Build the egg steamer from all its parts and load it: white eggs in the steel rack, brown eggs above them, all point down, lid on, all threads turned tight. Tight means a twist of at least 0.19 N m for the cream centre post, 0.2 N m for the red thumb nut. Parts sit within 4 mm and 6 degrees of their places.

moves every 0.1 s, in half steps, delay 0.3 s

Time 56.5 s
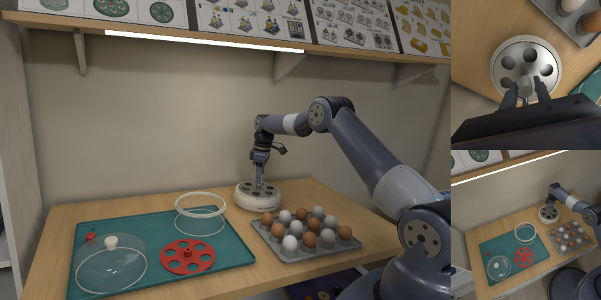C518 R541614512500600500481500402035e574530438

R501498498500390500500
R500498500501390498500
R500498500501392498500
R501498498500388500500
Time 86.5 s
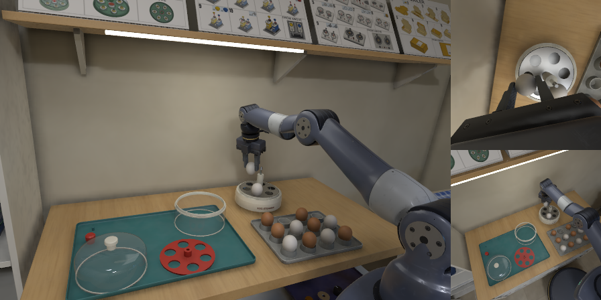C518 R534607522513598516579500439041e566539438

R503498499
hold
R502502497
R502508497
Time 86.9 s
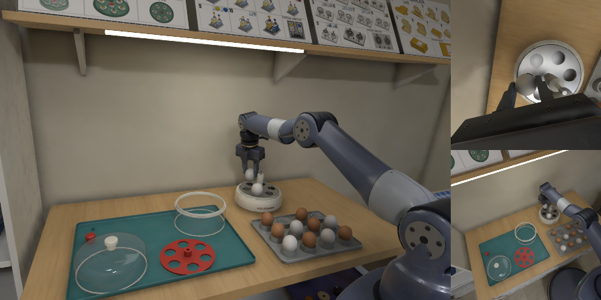C518 R533612523513598516579500439041e566541439

R502514497
R502522497
R502522497
R501516498
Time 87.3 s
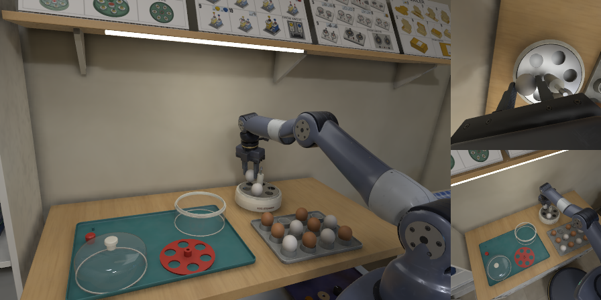C518 R534614522513598516579500439041e566541439

R501508498
hold
hold
R503498499500500500510
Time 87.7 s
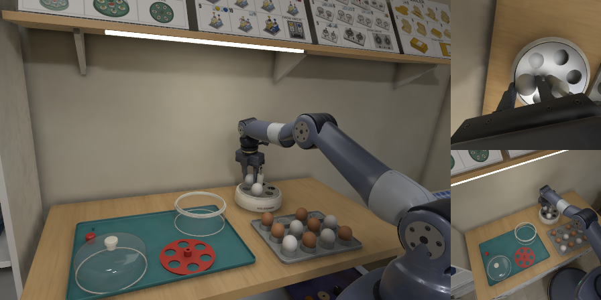C518 R534618522513598516579500439041e566542439

R503498499500500500507
hold
hold
R501494498
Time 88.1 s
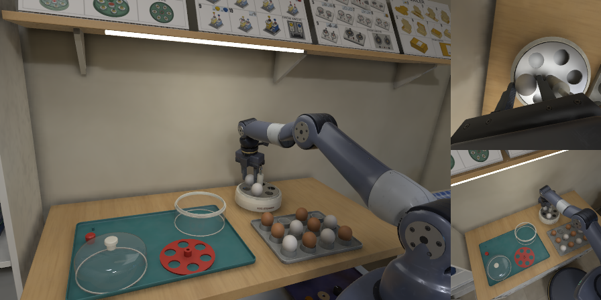C518 R534619522513598516579500439049e566542439

R501466498
R501432498
R502408497
R505400496
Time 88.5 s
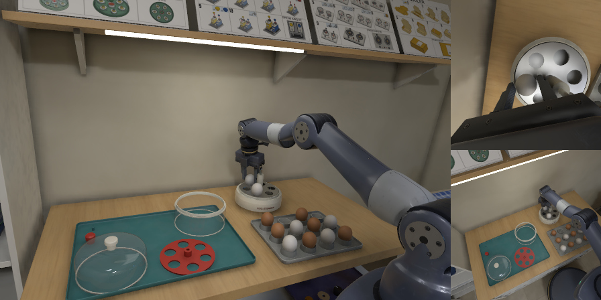C518 R534618522513598516579500439048e566542439

R515404486499496502500
R531416474497490501507
R549456459496484502500
R562496448495482504500
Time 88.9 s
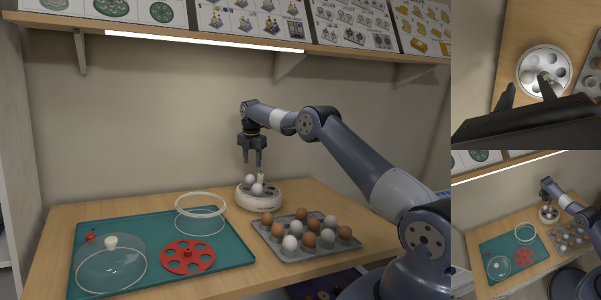C518 R534598522513598517579500439048e567537438

R573520438494480503500
R577528436494478503500
R578534434494476503500
R577534436492476502500
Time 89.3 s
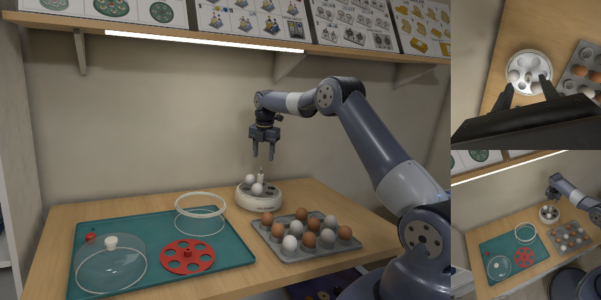C518 R545591513508598515586500449055e574517430

R578536434493476500500
R578534434493476500500
R577534436493478500500
R577534436492478502500
